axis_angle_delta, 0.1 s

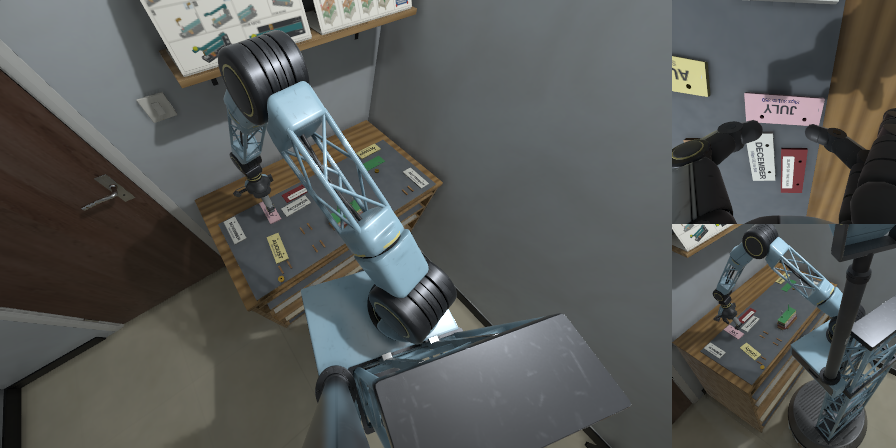R 677 322 884, 0 0 -100, 96 29 0, 54, tips 0 -40 163, 30 125 157, 0 37 164, -30 124 157. Base. Camera 4 185 1736, 48 -14 -86, -28 -96 0

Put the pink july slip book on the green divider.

position: 0.3 -0.2 0.0; rotation: 0.00 0.00 -1.00 23.0; gripper: 5.4; thumb: 0.0 0.0 0.0; index: 0.0 0.0 0.0; middle: 0.0 0.0 0.0; ring: 0.0 0.0 0.0
base: 0.0 0.0 0.0
